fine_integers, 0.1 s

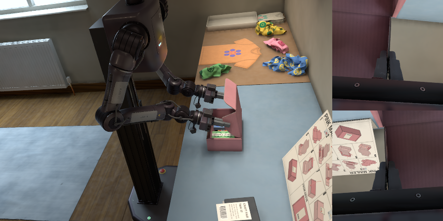R 401 -117 155, 96 0 -28, 0 100 0, 3. L 400 107 154, 96 1 -28, -1 100 0, 3. Base. Camera 488 -1231 1022, -25 79 -56, 97 20 -16
40145,-11690,15528,-30,18541,50,290,39979,10666,15398,-118,18526,56,288,0,0,0

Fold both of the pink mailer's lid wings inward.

38790,-11667,13614,-23,18361,59,0,38630,10599,13483,-30,18347,4,0,-3,-10,0
